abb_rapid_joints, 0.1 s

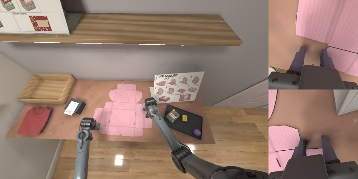R joints 3 1 -10 85 12 -83 14, 458 -208 14, 8 -3 -100, -29 -96 1, 39. L joints -2 7 -4 91 -12 -88 -1, 417 267 15, 1 10 -99, -30 -95 -10, 39. Torso joints 742. Base. Camera 223 -18 878, 47 -13 -87, -27 -96 0
T_ROB_R: MoveAbsJ [2.8,0.7,-9.9,85.1,12.1,-83.1,14.5], vmax, fine, tool0;
T_ROB_R: g_MoveTo 39.5;
T_ROB_L: MoveAbsJ [-1.9,6.6,-3.8,90.6,-12.4,-88.1,-1.1], vmax, fine, tool0;
T_ROB_L: g_MoveTo 39.3;
Set_torso [741.9];
Set_base [0.0,0.0,0.0];

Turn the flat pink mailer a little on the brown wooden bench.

T_ROB_R: MoveAbsJ [7.1,-0.4,-9.5,79.7,8.9,-81.0,11.7], vmax, fine, tool0;
T_ROB_R: g_MoveTo 42.4;
T_ROB_L: MoveAbsJ [-5.3,4.2,-0.4,93.6,-11.0,-89.3,0.1], vmax, fine, tool0;
T_ROB_L: g_MoveTo 39.7;
Set_base [0.3,0.0,0.0];
